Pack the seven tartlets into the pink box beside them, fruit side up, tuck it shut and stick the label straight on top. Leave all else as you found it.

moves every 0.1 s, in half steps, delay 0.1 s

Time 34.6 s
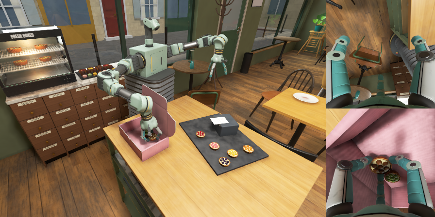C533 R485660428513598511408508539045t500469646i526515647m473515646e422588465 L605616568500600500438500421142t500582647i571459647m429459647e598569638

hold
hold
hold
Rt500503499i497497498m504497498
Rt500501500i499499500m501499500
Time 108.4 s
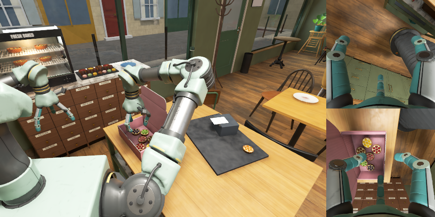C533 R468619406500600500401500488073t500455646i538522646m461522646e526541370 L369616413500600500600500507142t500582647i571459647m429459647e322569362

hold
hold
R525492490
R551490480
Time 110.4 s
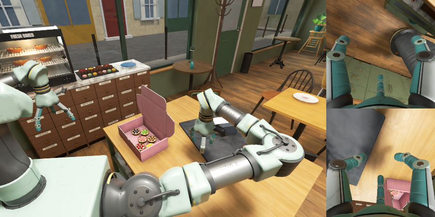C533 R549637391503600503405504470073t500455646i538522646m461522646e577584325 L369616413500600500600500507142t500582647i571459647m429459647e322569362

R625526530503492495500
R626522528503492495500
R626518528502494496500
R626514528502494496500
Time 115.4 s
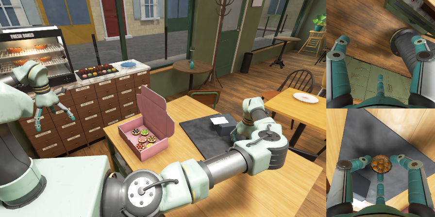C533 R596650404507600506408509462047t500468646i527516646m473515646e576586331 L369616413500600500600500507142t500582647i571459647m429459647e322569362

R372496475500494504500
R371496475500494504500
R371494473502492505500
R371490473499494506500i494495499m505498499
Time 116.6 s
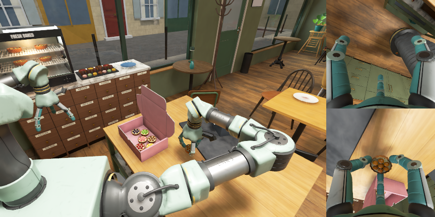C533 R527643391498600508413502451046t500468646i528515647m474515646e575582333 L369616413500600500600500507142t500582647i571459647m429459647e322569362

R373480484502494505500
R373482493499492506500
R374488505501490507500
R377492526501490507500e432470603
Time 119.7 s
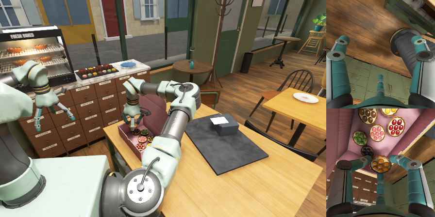C533 R459638430488599508421495439046t500468646i528515647m473514646e524572385 L369616413500600500600500507142t500582647i571459647m429459647e322569362

R496546500
R493574501
R492586503
R491582500
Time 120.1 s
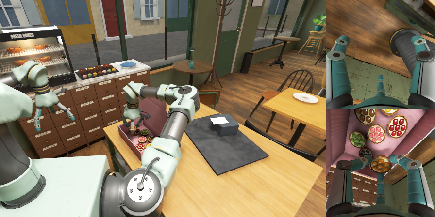C533 R458645430488599508421495439046t500468646i528515647m473514646e523576386 L369616413500600500600500507142t500582647i571459647m429459647e322569362

R493570501
R493552501i493495497
R496540500
R498524499
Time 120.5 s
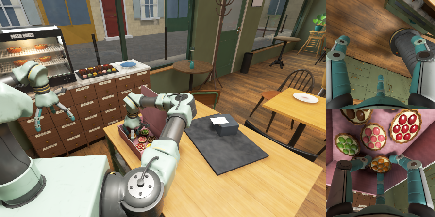C533 R456659431488599508421495439046t500468646i528515647m473514646e521585388 L369616413500600500600500507142t500582647i571459647m429459647e322569362

R501512498500502500500
hold
hold
Ri495496498m504498499 L501474485t500497500i498501500m502501500
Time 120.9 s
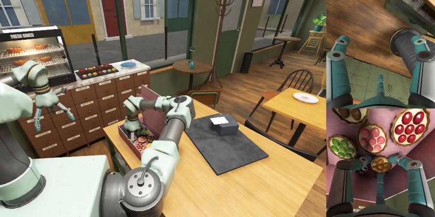C533 R456663431488599508420495440046t500468646i527515646m473514646e520587389 L369616413500600500600500507142t500582647i571459647m429459647e322569362

R499496497t500502500i498498500m502499500 L502448468t500489500i490506500m510506500
Rt500499500i501500500m499500500 L505426438t500488500i490506500m510506500
R502490496t500498500i502501500m498501500 L507420415t500490500i490506500m510506500
R502470496t500497500i502501500m497502500 L508422407t500493500i491505500m509505500
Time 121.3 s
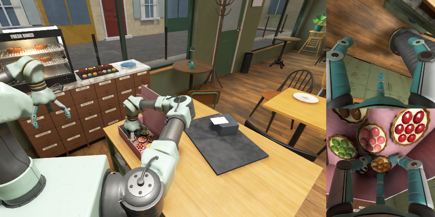C533 R456663431488599508420495440047t500467647i528515646m473514647e520587389 L369609408500600500600500507129t500573647i563464647m437464647e321564359

R504444495t500496500i503502500m496502500 L506430417t500494500i490506500m510505500
R505414494t500490500i509506500m491506500 L506452445t500495500i490505500m510505500
R506396492t500491500i509506500m491506500 Lt500494500i491505500m509506500
R497384479t500493500m493505500 L502494492t500493500i490506500m510506500
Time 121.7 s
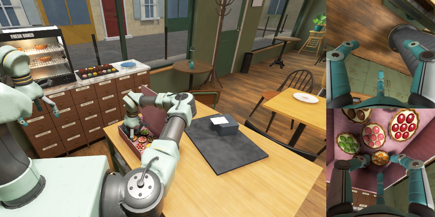C533 R456655431488599508420496440057t500462647i532517646m468517647e521582388 L370597394500600501600500507107t500564647i552470647m448470647e317558352

R484384459500498500500e498426486 Lt500492500i490506500m510506500
R468394436503492499500e493428486 L501498498t500492500i496502500m504502500
R457408422506482496500m499501500 Lt500492500i496502500m504502500
R458428425509472495500 Lt500492500i497502500m503502500
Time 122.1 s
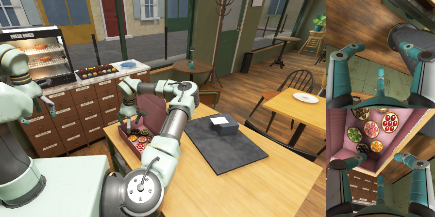C533 R454634425488599509421496439072t500456646i538522646m461522647e522569385 L370596393500600500600500507085t500555647i542476647m458476647e317557352

R465442439511464494500 Lt500496500i500501500m501500500
R475456455514460493500 Lt500494499i487507498m513507498
R479462464514458493500 Lt500497500i499501500m501501500
R482464467514458493500 Lt500492499i491505498m509506498
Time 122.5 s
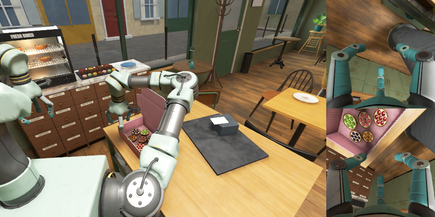C533 R446622413489598515438505422073t500455646i538522646m461522647e520558383 L370596393500600500600500507070t500547647i536480646m465479646e317557352

R483464466514458493500 Lt500499500i505497500m495497500
R480462462514460493500
R478458457511464494500
R476446453508476497500
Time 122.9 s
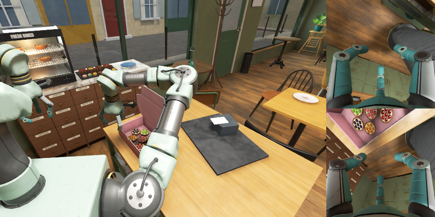C533 R443616408489597520458514410073t500455646i538522646m461522647e519554381 L370596393500600500600500507069t500544646i536479646m464479646e317557352

R474438452
R483454466
R493476481
R501494494
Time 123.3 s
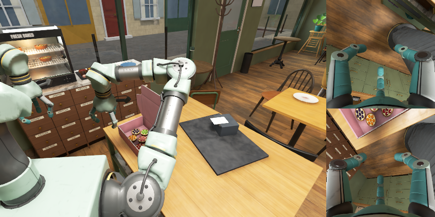C533 R439607400488597523468518407073t500455646i538522646m461522647e516547378 L370596393500600500600500507074t500545646i539478646m461477646e317557352

hold
hold
hold
hold
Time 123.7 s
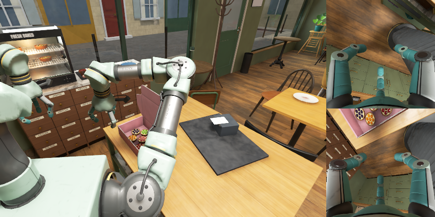C533 R439606400488597522467517407073t500455647i538522646m461522647e515547378 L370596393500600500600500507074t500545646i539478646m461477646e317557352

L503496495
L503494495
hold
hold
hold
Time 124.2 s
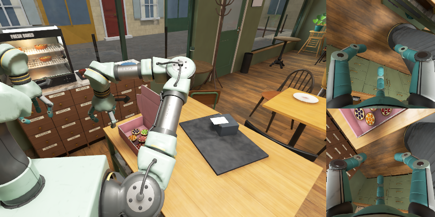C533 R439606399488597522467517407073t500455646i538522646m461522647e515547378 L370596393500600500600500507074t500545646i539478646m461477646e317557352

B500500499
B501503494
B503506484
B506511473
B508514464
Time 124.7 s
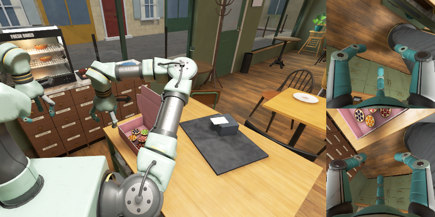C533 R441606400489597523463517409073t500455647i538522646m461522647e517547376 L373596396500600500600500503074t500545646i539478646m461477646e318557358

B510518455
B511521446
B513524438
B515526432
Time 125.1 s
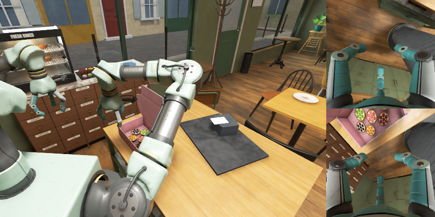C533 R448607402492597524452517414073t500455646i538522646m461522647e519547370 L379596407500600500600500490074t500545646i539478646m461477646e319557372

B516528427
B517530422
B518531419
B519532417
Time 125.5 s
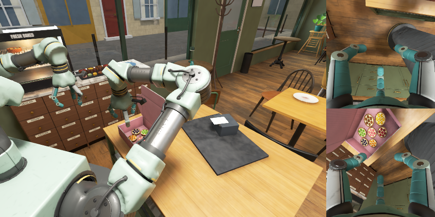C533 R461606403498597525432517428073t500455646i538522646m461522647e523547353 L396596425500600500594500466074t500545646i539478646m461477646e331557409

B518532417
B518531418
B518530420
B517529423
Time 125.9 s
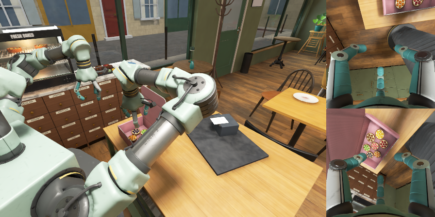C533 R473606402504597525419517444073t500455646i538522646m461522647e523547341 L414596437500600500585500447074t500545646i539478646m461477646e344557431

B516528428
B514525434
B513523441
B511520449
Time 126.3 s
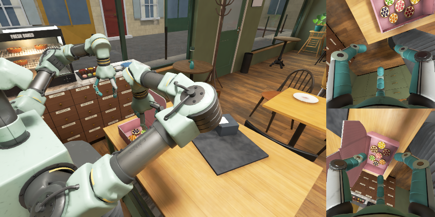C533 R484607398509597524409517462073t500455646i538522646m461522647e520547328 L433596444500600500572500431074t500545646i539478646m461477646e365557454

B509517457
B507513466
B505509477
B502505487
